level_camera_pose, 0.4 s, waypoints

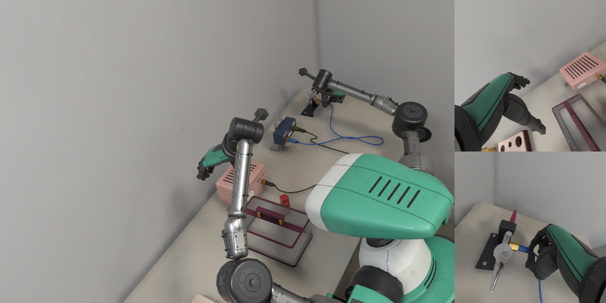R 237 1009 1459, -15 98 16, 73 0 68, 0, tips 15 39 105, 19 54 109, 7 45 62, -10 43 56, -22 42 51. L -138 774 852, 0 100 0, 84 0 -54, 96, tips 15 12 123, 21 -106 124, 4 -106 125, -13 -107 122, -28 -104 102. Base. Camera 1053, -11 62 77, 98 17 0
R559752615485598516573500568000t500500500i500500500m500500500r500500500l500500500 L466694463500600500584500446096t500500500i500500500m500500500r500500500l500500500 B500500500

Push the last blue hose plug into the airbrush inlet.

R560752615485598516572500569000t503504498i501491495l501499501 L465694463
